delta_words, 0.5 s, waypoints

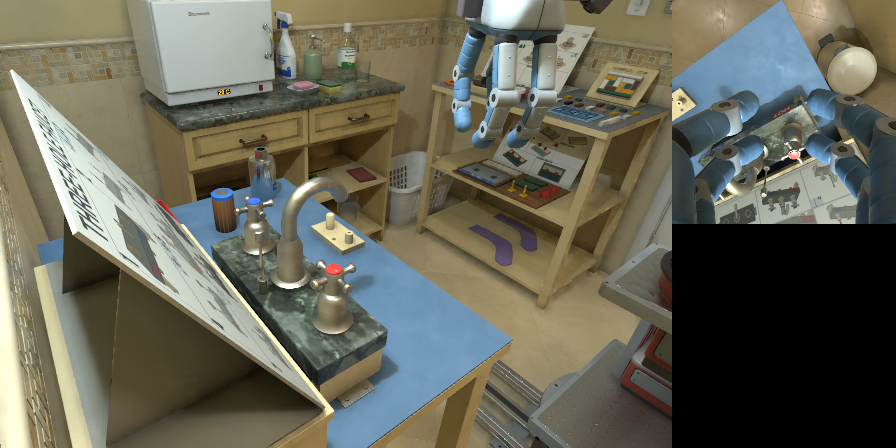R 165 140 433, 0 100 0, 11 0 -99, 32, tips 18 -24 147, 18 24 146, -18 24 146, -18 -24 146. Base. Camera 467, 1 52 85, 100 -3 0

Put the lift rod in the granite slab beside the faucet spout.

done
